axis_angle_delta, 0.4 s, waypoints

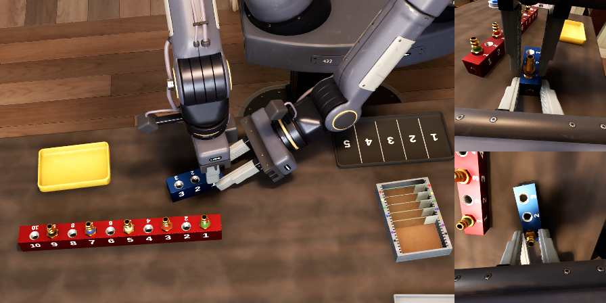R 440 -320 51, -1 0 -100, -99 -16 1, 25. L 431 -305 19, 24 -88 -41, -96 -26 0, 30. Camera 1127 -317 1074, -57 2 -82, 9 100 -3

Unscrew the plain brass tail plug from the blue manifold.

right position: -0.1 0.0 0.0; rotation: -0.01 0.00 -1.00 24.1; gripper: 0.0
left position: 0.0 0.0 0.0; rotation: 0.87 -0.49 -0.10 0.1; gripper: 0.0
